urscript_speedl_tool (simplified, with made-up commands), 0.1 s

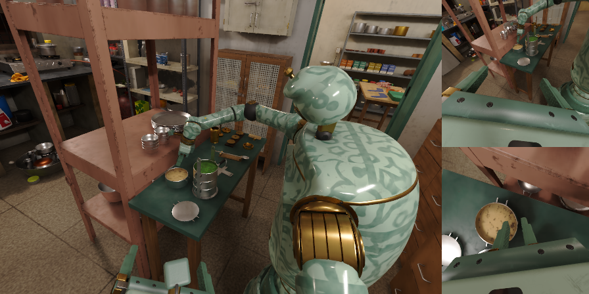R -171 602 875, -34 94 -2, -8 -1 100, 25. L -65 350 208, -19 39 90, 92 38 3, 110. Base. Camera 689, 3 50 87, 100 -6 0

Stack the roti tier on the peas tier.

right: speedl(in_tool([-0.018, 0.004, 0.070, 0.00, 0.00, 0.00]), a=5)
right: rq_move(197)
left: speedl(in_tool([0.000, 0.000, 0.000, 0.00, 0.00, 0.00]), a=5)
left: rq_move(0)
set_base([0.000, 0.000, 0.00])
